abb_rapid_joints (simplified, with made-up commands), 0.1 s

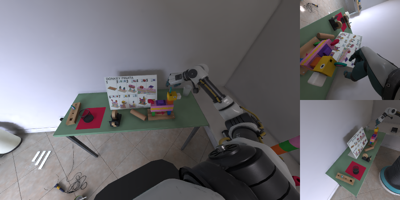R joints 16 59 104 79 -66 -66, 519 -418 322, 52 -18 -83, 38 93 4, 24, tips 15 20 124, 15 74 126, 7 44 74, -10 40 66, -21 39 59. Torso joints 445. Base. Head -25 46. Camera 64 -40 769, 63 -29 -72, -42 -91 0
MoveAbsJ [16.0,58.6,104.5,79.2,-65.6,-65.6], v10, fine, tool0;
g_MoveTo 24.0;
Set_thumb [15.4,19.7,123.9];
Set_index [15.2,73.7,125.6];
Set_middle [6.5,43.7,74.2];
Set_ring [-9.5,39.9,65.8];
Set_little [-21.1,38.8,59.4];
Set_torso [445.4];
Set_base [0.0,0.0,0.0];
Set_head [-24.9,46.0];

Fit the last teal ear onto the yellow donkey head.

MoveAbsJ [26.2,51.9,96.9,75.6,-74.4,-69.6], v500, fine, tool0;
g_MoveTo 23.9;
Set_thumb [15.4,19.3,124.3];
Set_index [15.1,73.4,125.6];
Set_middle [6.5,43.7,73.5];
Set_ring [-9.6,39.7,65.8];
Set_little [-20.8,38.7,59.2];
